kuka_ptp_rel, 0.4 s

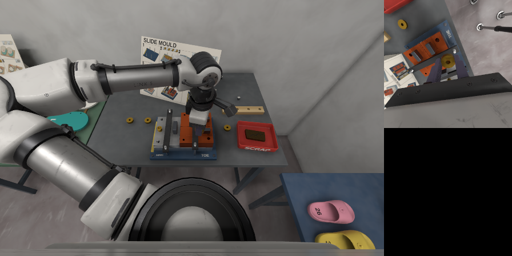R joints -68 110 79 138 -111 -82 -146, 552 -27 178, 1 0 -100, -97 24 -1, 31. Torso joints 648. Base. Head 0 54. Camera 242 0 609, 58 0 -81, 0 -100 0

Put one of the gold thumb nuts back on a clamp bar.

PTP_REL {A1 -3.31, A2 -0.30, A3 0.74, A4 3.19, A5 1.48, A6 1.46, A7 -5.37}
GRIP(0.0)
